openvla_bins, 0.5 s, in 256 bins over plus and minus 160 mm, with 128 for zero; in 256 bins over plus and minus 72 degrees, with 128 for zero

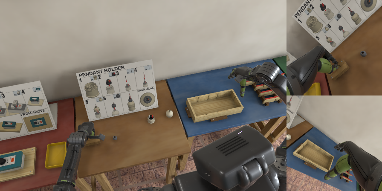R 446 -48 1070, 4 60 80, -22 -77 59, 96, tips 15 -12 123, 21 106 124, 4 106 125, -13 107 122, -28 104 102. L -268 210 1191, 4 54 84, 5 84 -54, 0, tips 15 -38 125, 17 -51 126, 6 -44 70, -10 -41 62, -22 -40 56. Base. Camera 1137, -4 -60 -80

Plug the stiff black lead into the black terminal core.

128 128 128 128 128 128 255 128 128 128 128 128 128 128 128 128 128 128 128 128 128 128 132 91 84 128 128 128 0 128 128 128 128 128 128 128 128 128 128 128 128 128 128 128 128 128 128
